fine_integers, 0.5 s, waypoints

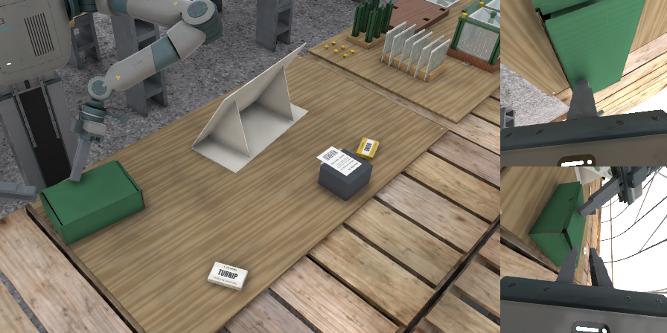R 511 -186 117, 57 80 -20, 27 4 96, 24. L 499 -61 103, 27 -58 -77, 94 -2 35, 0. Base. Camera 1588 -305 1083, -57 46 -68, 61 79 2
51137,-18576,11682,8933,20602,18030,2437,49892,-6066,10265,18559,16198,-2474,0,0,0,0

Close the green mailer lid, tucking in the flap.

51129,-18585,11663,8932,20600,18029,2437,49705,-6086,8759,18569,16210,-2490,36,-16,21,-1
